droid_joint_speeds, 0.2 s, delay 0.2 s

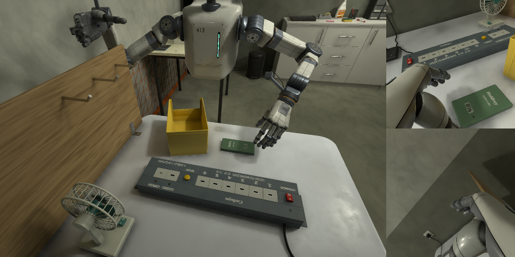R joints 28 54 13 122 -105 55 -89, 475 -211 1173, 43 90 -4, 90 -43 0, 96, tips 15 -12 123, 21 106 124, 4 106 125, -13 107 122, -28 104 102. L joints -32 64 17 121 75 -38 20, 382 249 804, 7 -47 -88, -99 3 -10, 96, tips 15 12 123, 21 -106 124, 4 -106 125, -13 -107 122, -28 -104 102. Torso joints 489. Camera 959 167 1259, -75 -22 -62, -25 97 -3

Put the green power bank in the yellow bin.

[0.00, 0.00, 0.00, 0.00, 0.00, 0.00, 0.00, 0.00, 0.000, 0.000, 0.000, 0.000, 0.000, 0.000, 0.000, 0.000, 0.000, 0.000, 0.000, 0.000, 0.000, 0.000, 0.000, 0.59, -0.16, -0.91, 0.15, -0.98, 0.08, 0.76, 0.00, 0.000, -0.035, 0.010, 0.000, 0.020, 0.005, 0.000, 0.010, 0.000, 0.000, 0.030, 0.000, 0.000, 0.020, 0.010, 0.000]
